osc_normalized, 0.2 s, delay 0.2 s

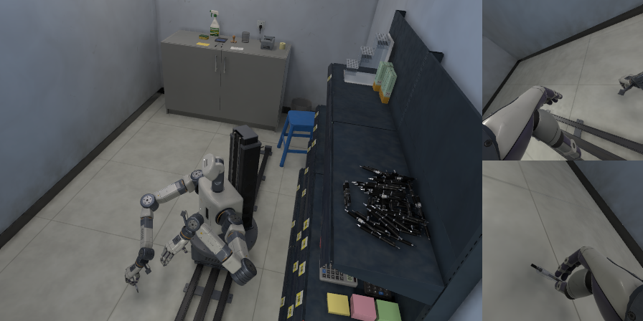R 602 13 83, -4 0 -100, 100 -4 -4, 5, tips 13 34 125, 23 54 126, 6 55 125, -10 43 56, -22 41 51. L 430 301 560, 0 0 -100, -100 0 0, 96, tips 15 12 123, 21 -106 124, 4 -106 125, -13 -107 122, -28 -104 102. Base. Camera 742 1332 1890, -43 -69 -58, -87 49 6

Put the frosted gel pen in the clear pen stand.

[0.000, -0.001, 0.094, 0.000, 0.000, 0.000, 1.00, 0.000, 0.000, 0.000, 0.000, 0.000, 0.000, 0.000, 0.000, 0.000, 0.001, 0.001, 0.008, 0.000, 0.000, 0.000, 0.000, 0.000, 0.000, 0.000, 0.000, 0.000, -1.00, 0.000, 0.000, 0.000, 0.000, 0.000, 0.000, 0.000, 0.000, 0.000, 0.000, 0.000, 0.000, 0.000, 0.000, 0.000, 0.000, 0.000, 0.000]
